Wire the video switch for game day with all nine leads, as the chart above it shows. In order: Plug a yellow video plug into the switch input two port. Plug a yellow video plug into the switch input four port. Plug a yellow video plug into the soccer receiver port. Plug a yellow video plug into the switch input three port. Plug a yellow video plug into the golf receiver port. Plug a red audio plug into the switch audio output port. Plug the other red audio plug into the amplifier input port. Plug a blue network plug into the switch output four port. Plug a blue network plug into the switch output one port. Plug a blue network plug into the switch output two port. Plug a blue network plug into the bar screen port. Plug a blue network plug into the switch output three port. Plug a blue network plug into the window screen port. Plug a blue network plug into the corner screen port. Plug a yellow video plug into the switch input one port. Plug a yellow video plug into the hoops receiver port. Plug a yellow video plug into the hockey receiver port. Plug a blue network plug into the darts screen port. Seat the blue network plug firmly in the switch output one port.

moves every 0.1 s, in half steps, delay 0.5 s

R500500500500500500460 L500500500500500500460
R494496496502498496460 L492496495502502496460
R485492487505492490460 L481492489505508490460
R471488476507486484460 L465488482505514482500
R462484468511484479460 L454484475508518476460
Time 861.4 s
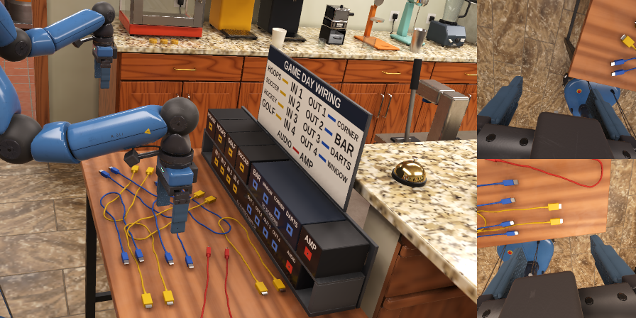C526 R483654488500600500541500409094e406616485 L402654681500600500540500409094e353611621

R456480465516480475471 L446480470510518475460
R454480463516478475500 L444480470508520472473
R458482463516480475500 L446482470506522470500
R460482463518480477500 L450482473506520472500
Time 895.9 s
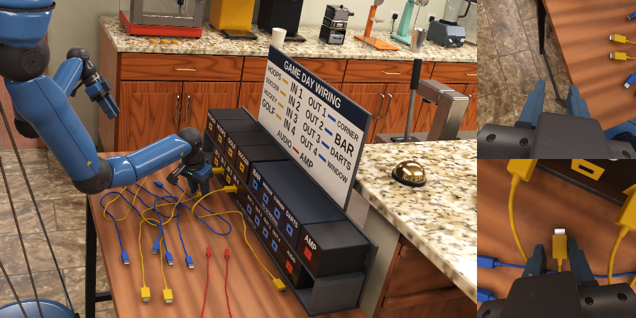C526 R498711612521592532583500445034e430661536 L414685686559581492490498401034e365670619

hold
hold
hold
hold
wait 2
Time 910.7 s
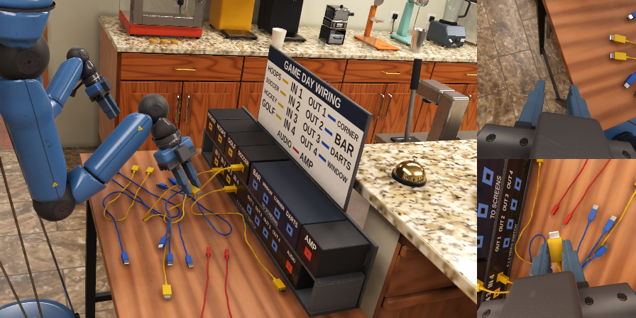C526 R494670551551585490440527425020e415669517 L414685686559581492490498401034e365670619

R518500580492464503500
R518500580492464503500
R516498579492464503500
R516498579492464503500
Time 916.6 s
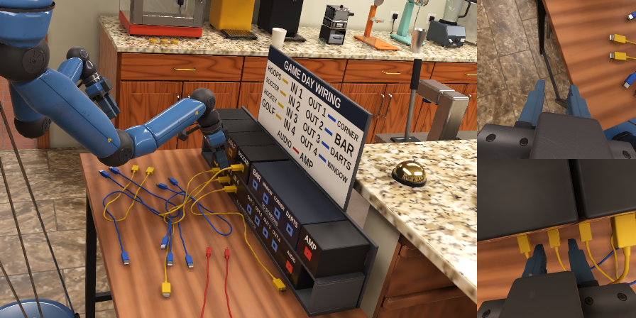C526 R513680617535593513532501405034e441647552 L414685686559581492490498401034e365670619

R531500415506534507500
R530500417506534507500
R530500417508536507500
R532498418508536507500
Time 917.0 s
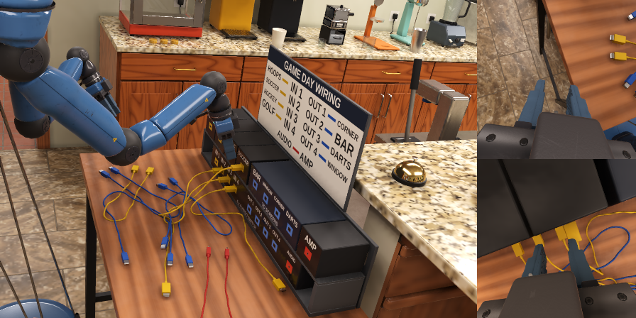C526 R519670600531595507507505400014e446647548 L414685686559581492490498401034e365670619

R530498417509534505500
R531500415509534505500
R531500415509536505500
R531500415509536504500
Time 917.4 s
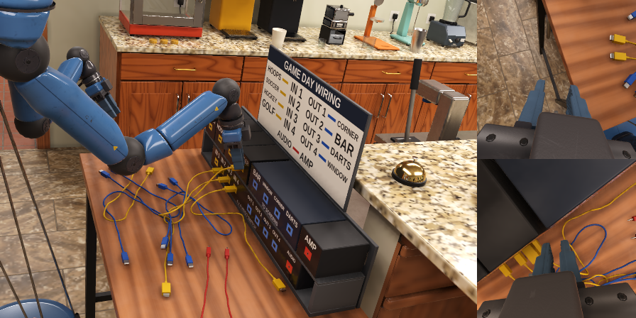C526 R525670584528596505483510402014e450649540 L414685686559581492490498401034e365670619

R531500415510534502500
R531498415510534502500
R531498415510534502500
R532498416509534499500
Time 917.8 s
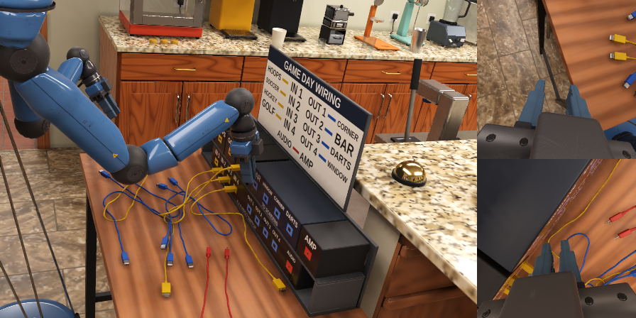C526 R532670565525597505457515411014e454649531 L414685686559581492490498401034e365670619

R532504416509536499500
R530512417511534498500
R524534428510528497500
R518556443505522498500
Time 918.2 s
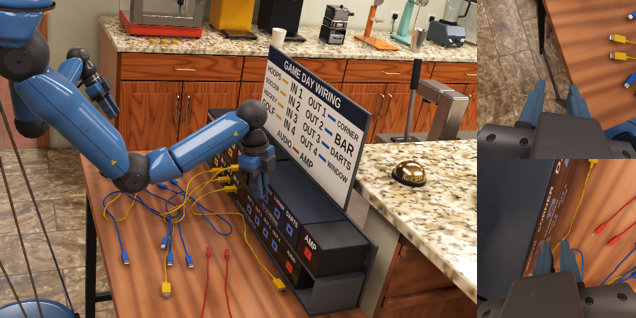C526 R539670546525597506435521427014e457650522 L414685686559581492490498401034e365670619

R510566463503514499500
R504570478503508499500
R503570486501506498500
R502568488501504498500
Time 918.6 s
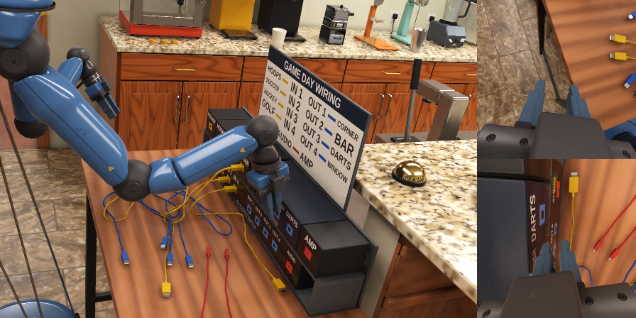C526 R546674528527596507419527448014e458650514 L414685686559581492490498401034e365670619

R500558489501504498500
R499544491
R500522496
R500506500
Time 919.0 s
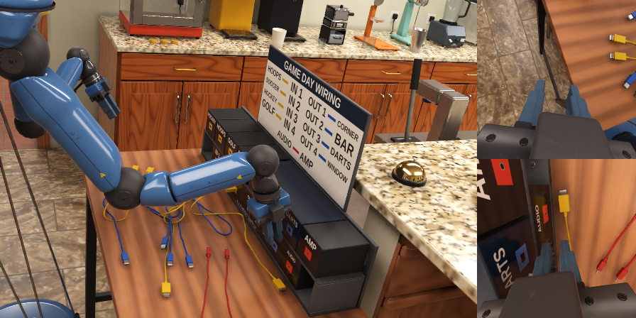C526 R547689522528596507415528455014e454654511 L414685686559581492490498401034e365670619

hold
hold
hold
hold
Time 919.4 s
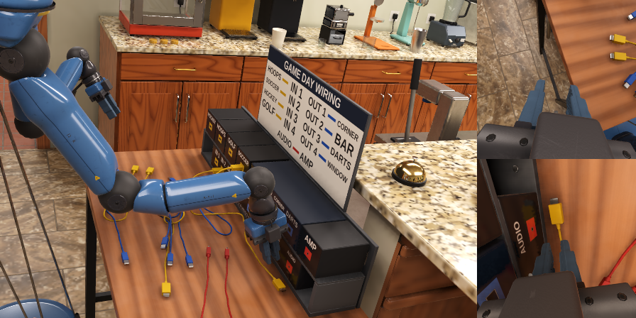C526 R548699520529595506415529457014e452655510 L414685686559581492490498401034e365670619

R501514498503500499500
R503530499503500497500
R504542500503500497500
R509542499503500497500
R509536499
R509524499501500498500
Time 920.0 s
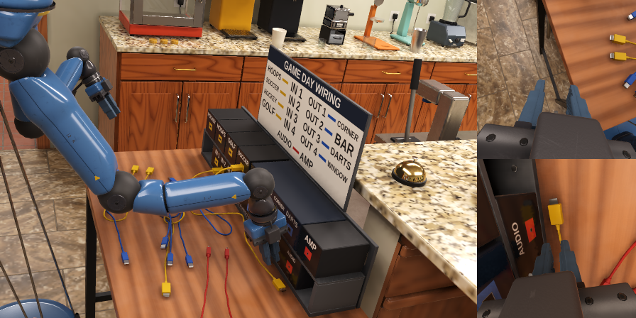C526 R548700521530595507415530457014e452655510 L414685686559581492490498401034e365670619

R504512500
hold
hold
R500498500500500500497
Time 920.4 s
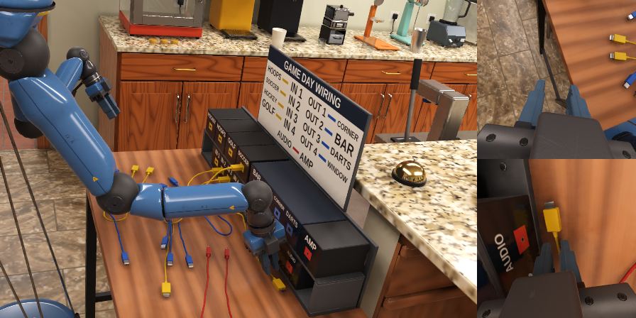C526 R549708520531595509415532458014e451656509 L414685686559581492490498401034e365670619

hold
hold
hold
R498500499500500500497
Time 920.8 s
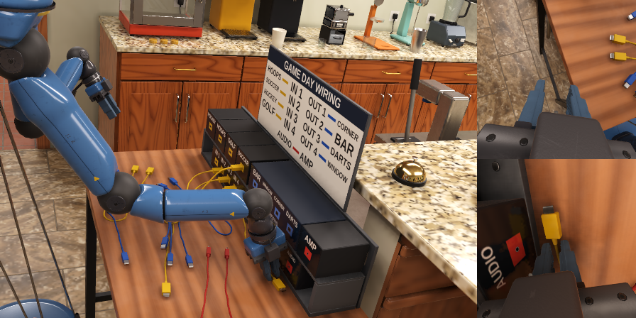C526 R550711520532594509416533458014e452655509 L414685686559581492490498401034e365670619

hold
R500498500500500500497
hold
hold
hold
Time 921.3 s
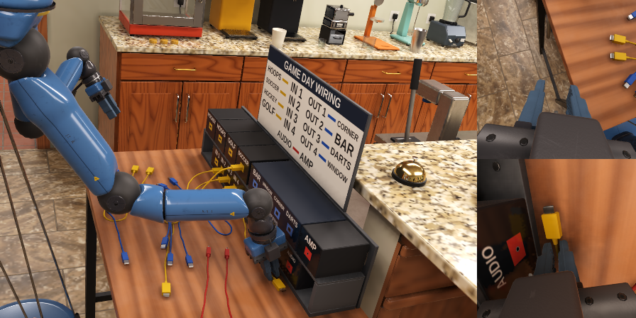C526 R550711520532594509416532457005e452655509 L414685686559581492490498401034e365670619

R493478497496500500509
R485460494489502500534
R488462487482506502500
R495474481474510505540
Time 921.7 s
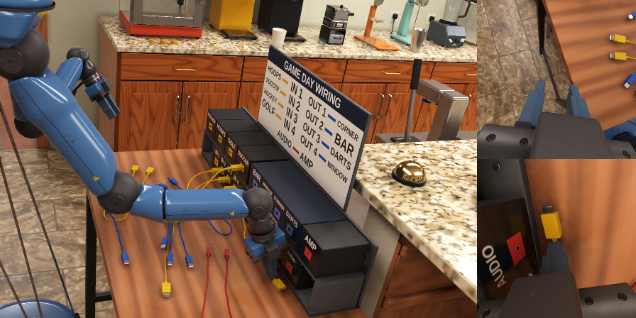C526 R550710520532594509416532457000e452655509 L414685686559581492490498401034e365670619

R500480478470510506540
R499484480469508507540
R499484480469508507532
R498484482470506506500
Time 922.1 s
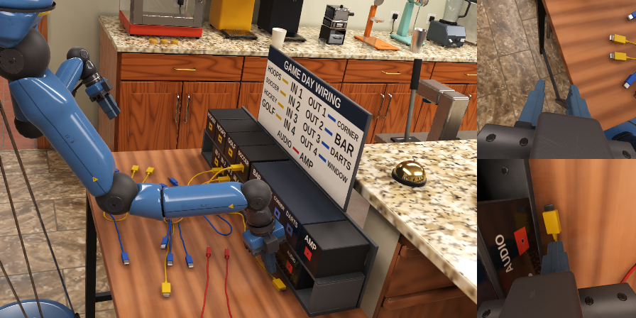C526 R548704519531595501414529457000e450656511 L414685686559581492490498401034e365670619

R497486486475504503500
R498490489481504504500
R498492493489502502500
R499498497
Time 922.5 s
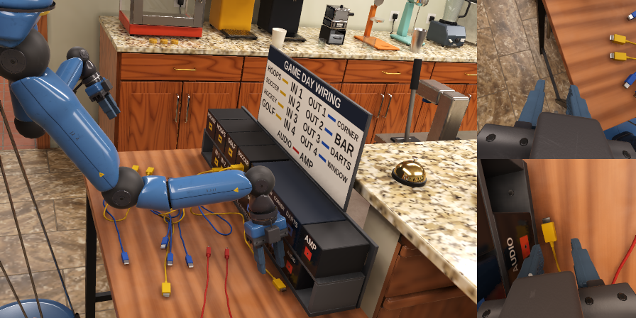C526 R548700514525593474410513458059e454653515 L414685686559581492490498401034e365670619

hold
R500500500
R500502500
R503520503
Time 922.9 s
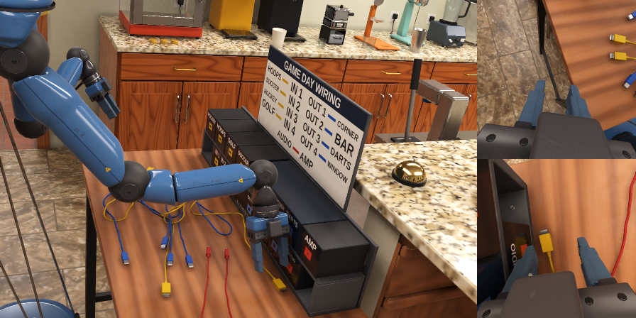C526 R547698512523590463409506459059e456651517 L414685686559581492490498401034e365670619

R505540504501498498500
R508544501
R508542497501500498500
R509532493
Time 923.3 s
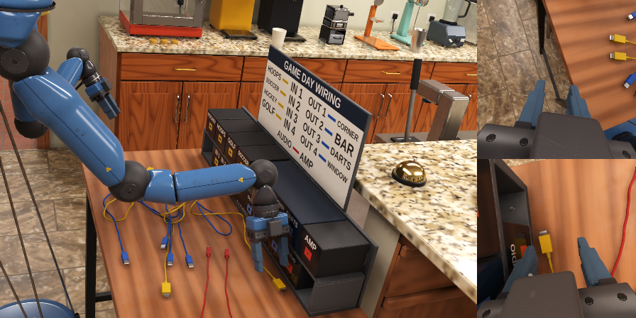C526 R547699512523590463409506459059e456652517 L414685686559581492490498401034e365670619

R507524492
R504510495
R501502498
R500500500500500500497
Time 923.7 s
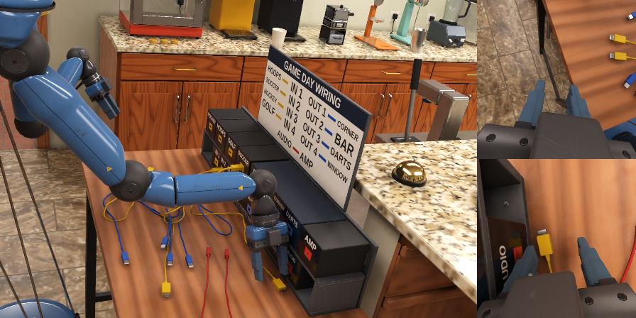C526 R549707512524590463409507458059e457651517 L414685686559581492490498401034e365670619

hold
hold
hold
R500500500500500500497
hold
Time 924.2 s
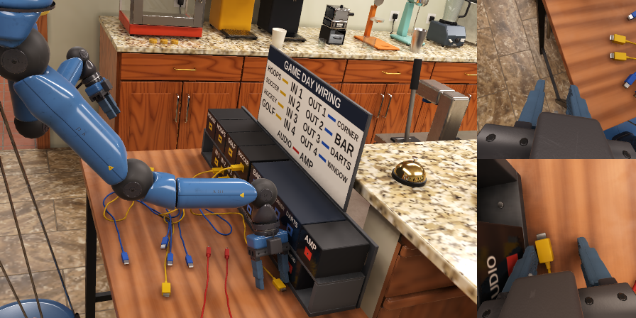C526 R550711511524590463409507458059e458650517 L414685686559581492490498401034e365670619

R501500498501500498497
hold
R498500499500500500497
hold
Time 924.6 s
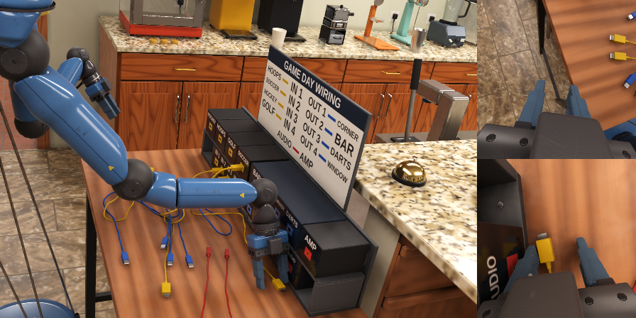C526 R550711511524590463409507458053e458650517 L414685686559581492490498401034e365670619

R500500500500500500497
hold
R500500500500500500497
hold
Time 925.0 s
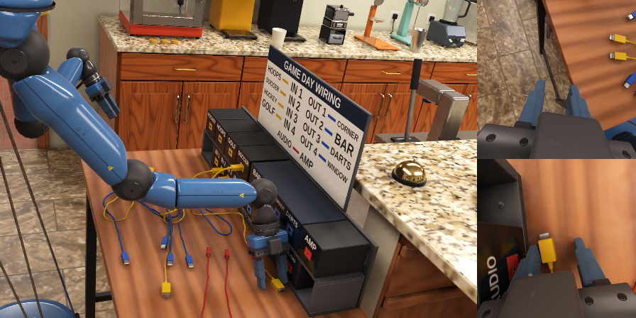C526 R550711511524590463409508458047e457650517 L414685686559581492490498401034e365670619

R500500500500500500497
hold
R500500500500500500497
hold
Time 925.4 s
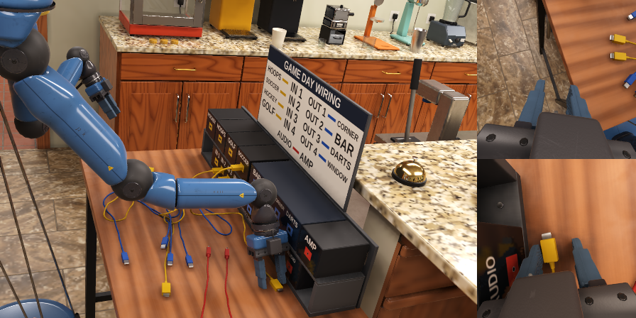C526 R550711511524590463409507458041e457650517 L414685686559581492490498401034e365670619

R500500500500500500497
hold
R500500500500500500497
hold
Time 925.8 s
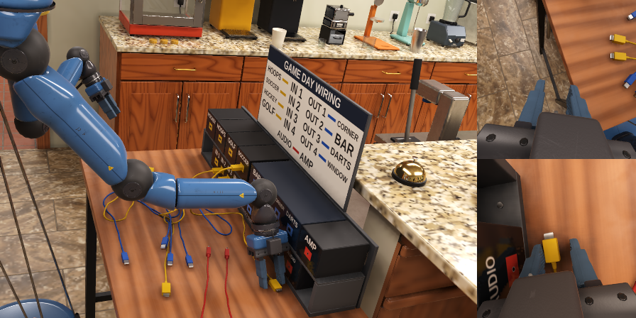C526 R550711511524590463409507458036e458650517 L414685686559581492490498401034e365670619

R501498498500500500497
hold
R500500500500500500497
hold
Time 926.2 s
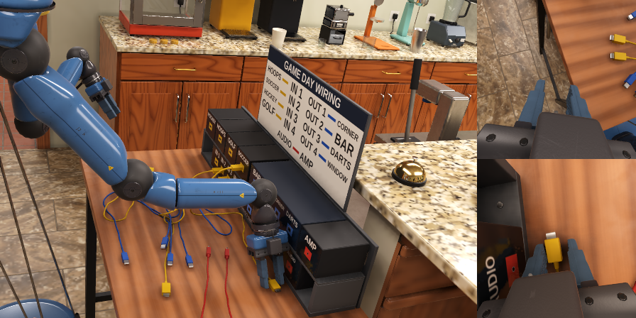C526 R550711511524590463409507458030e458650517 L414685686559581492490498401034e365670619

R500500500500500500497
hold
R500498500500500500497
hold
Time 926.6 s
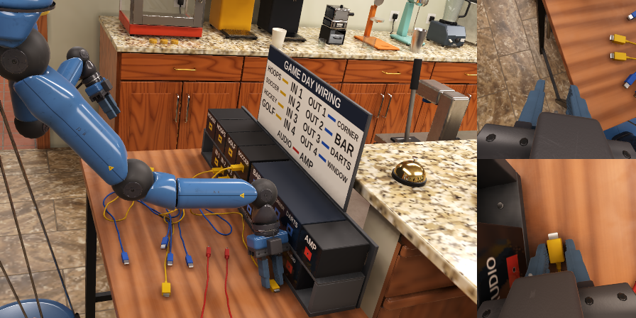C526 R550711511524590463409507458024e458650517 L414685686559581492490498401034e365670619

R500500500501500498497
R500500500501500498497
R498500499500500500497
hold
hold
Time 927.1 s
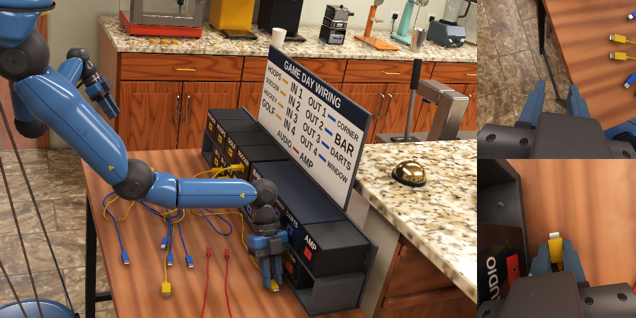C526 R550711511524590463409507458020e458650517 L414685686559581492490498401034e365670619

R500476500500498500497
R499448502
R497424507500498500500
R494408515500496500500
R493400519499492502500
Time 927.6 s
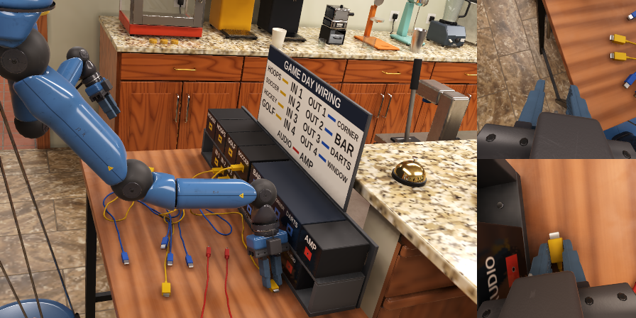C526 R550711511525590463409508458020e457650517 L414685686559581492490498401034e365670619

R489400522499490502500
R486404535499486502500
R481416550499482502500
R473440569499474502500
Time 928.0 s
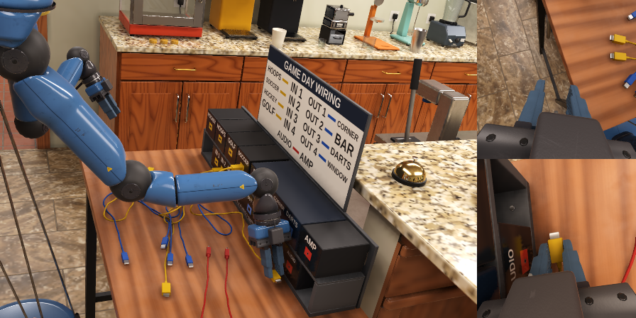C526 R550698512525590464410508456020e456651517 L414685686559581492490498401034e365670619

R465464585497468501500
R462484593497464501500
R462494593499464502500
R461500590499464502500
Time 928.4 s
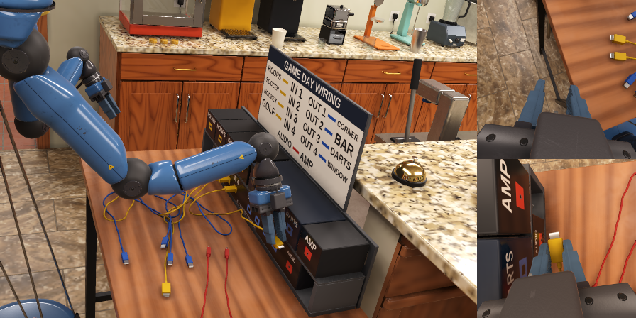C526 R546674520529590467416507446020e457650521 L414685686559581492490498401034e365670619

R463500591498464499500
R462502593498464499500
R462500593499464502500
R463498591499464502500
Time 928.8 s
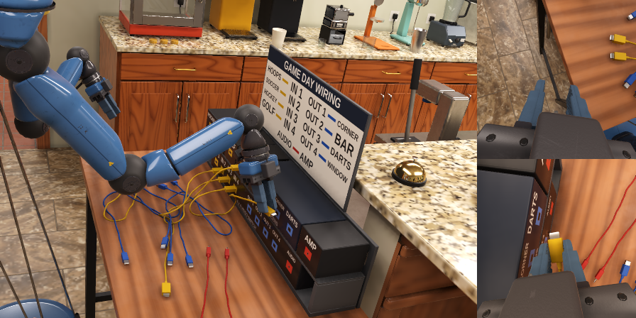C526 R539669538535590473431506428020e451653527 L414685686559581492490498401034e365670619

R463498591498464499500
R462500593498464499500
R462500593499464502500
R462500593499464502500
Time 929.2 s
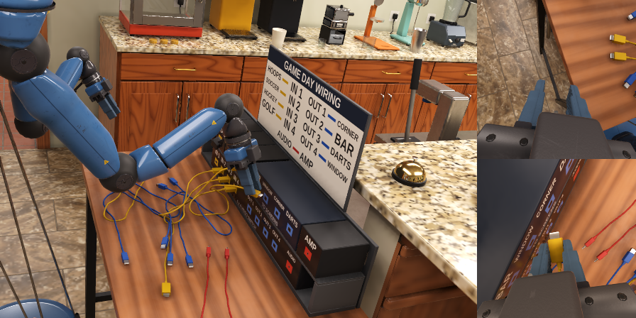C526 R531669558541589482453504412020e445655533 L414685686559581492490498401034e365670619

R462500593498464499500
R462498593498464499500
R463498591500464500500
R463498591500464500500
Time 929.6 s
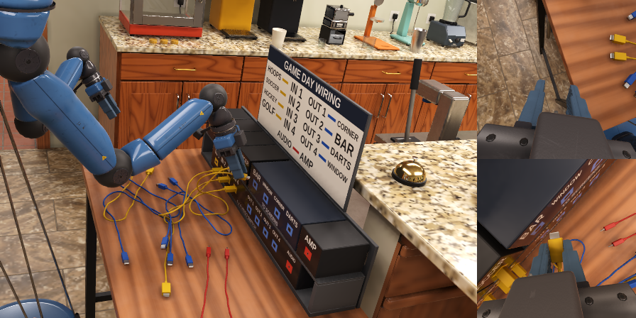C526 R521669581544589495482503402020e441654539 L414685686559581492490498401034e365670619

R465502590500464500500
R476514583501468498500
R492528572501474498500
R507532548500486500500
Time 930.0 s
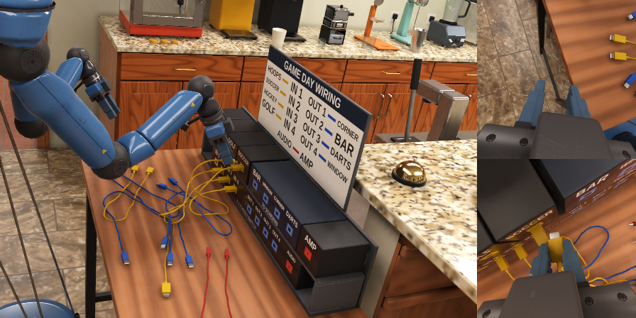C526 R514669599545589504507501400020e438653546 L414685686559581492490498401034e365670619

R515530521
R513518505
R505506498
R501500496500498500500
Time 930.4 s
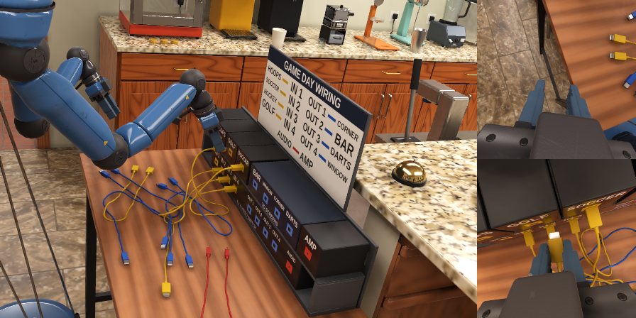C526 R507672619543589515532500405020e437649552 L414685686559581492490498401034e365670619

hold
hold
hold
R504502501
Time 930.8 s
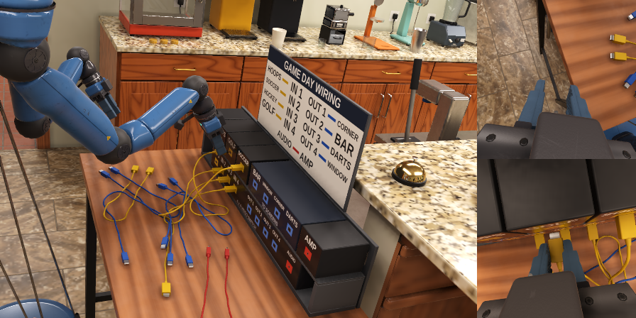C526 R510677623542589516535500406020e438648553 L414685686559581492490498401034e365670619

R505504504500502500500
R509502504
R509500504
R509498504
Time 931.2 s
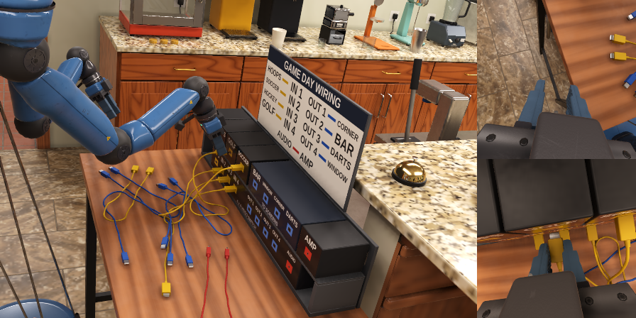C526 R510677623542589517536500407020e438648553 L414685686559581492490498401034e365670619

R511498504
R515498506501500498497
R517498506
R519500507
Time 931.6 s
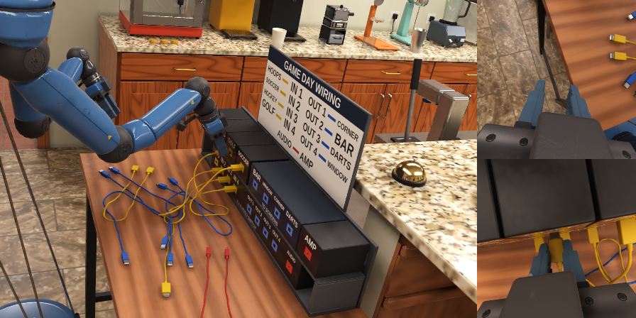C526 R512677624542589516536500407020e439647554 L414685686559581492490498401034e365670619

R521500508
R521500508
R521498508
R521500506
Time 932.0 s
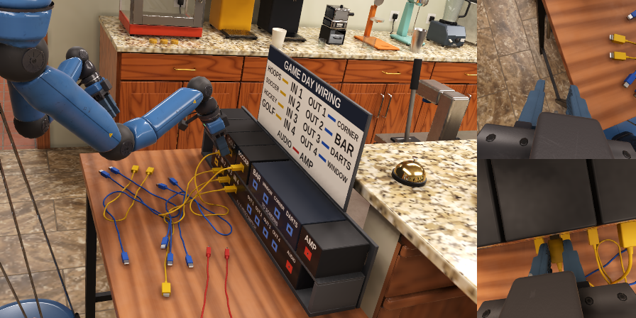C526 R512677624541590516536500407021e440645555 L414684685559580492490498401034e364670619

R527500508
R531500510
R534500511
R507506503499500502500
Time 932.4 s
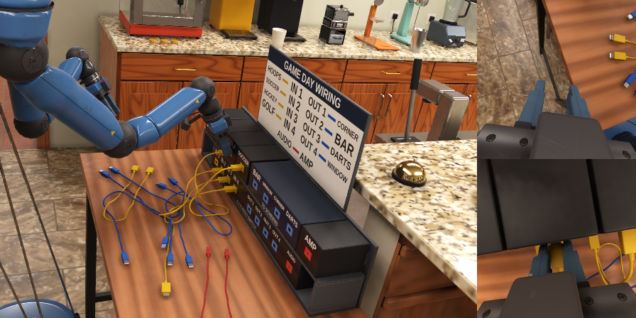C526 R514677625541590516536500407020e442644556 L414684685559580492490498401034e365670619

R507508503500500500500
hold
hold
hold
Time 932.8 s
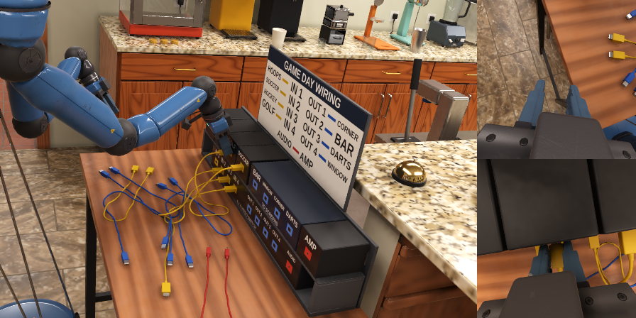C526 R514677625540590515536500407020e443643557 L413684685559580492490498401034e364670619

hold
R507506503
R504506501500500500508
hold
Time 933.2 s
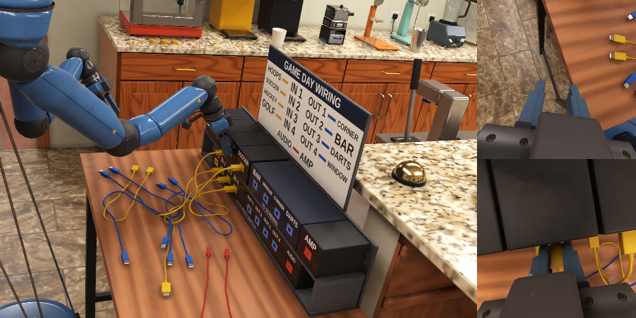C526 R514677625540591515536500407020e442643556 L414684685559580492490498401034e365670619

hold
hold
hold
hold
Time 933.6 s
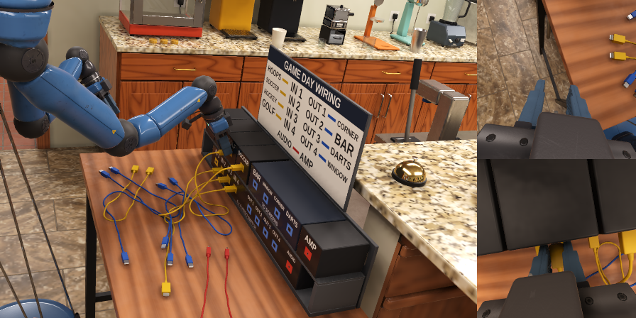C526 R514677625540590515536500407020e442643556 L414685686559581492490498401034e365670619

R502506501
R494504498
R489504496
R491500496
hold
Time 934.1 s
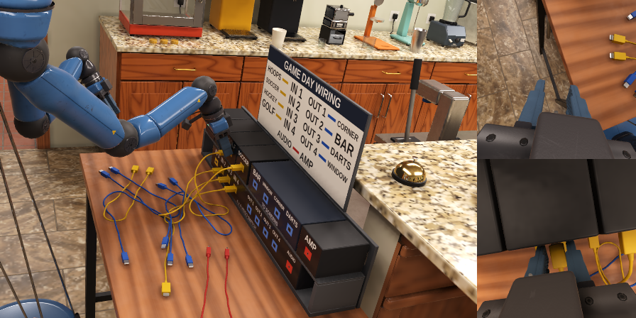C526 R514678625540590515536500407028e442644556 L414684686559581492490498401034e365670619

hold
R498500499500500500497
hold
hold
